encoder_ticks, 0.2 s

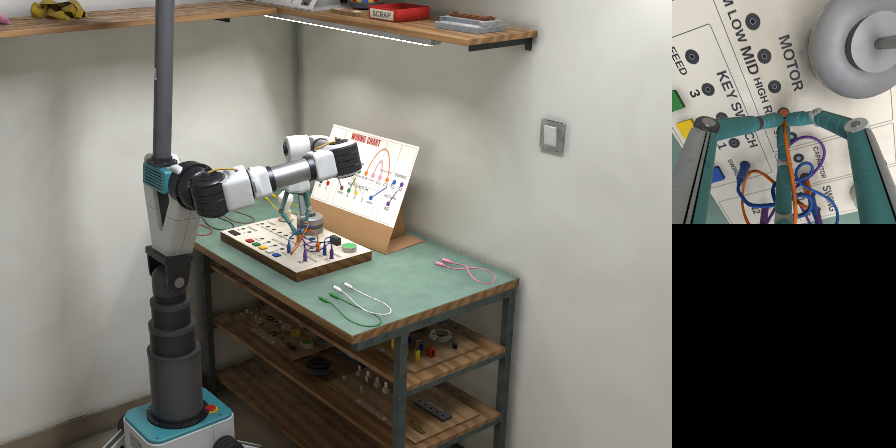R joints 107 22 -103 95 -81 80 -61, 495 23 889, 1 0 -100, 67 -74 0, 2, tips 0 -7 198, 7 4 198, -7 3 198. Torso joints 282. Base. Camera -1127 -2284 1935, 57 74 -34, 79 -61 0
3262,2301,875,3133,1128,2961,1355,2,0,-7,198,7,4,198,-7,3,198,282,0,0,2048

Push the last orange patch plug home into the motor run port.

3261,2302,873,3131,1127,2963,1353,0,0,0,197,-1,-1,195,1,-1,196,281,0,0,2048
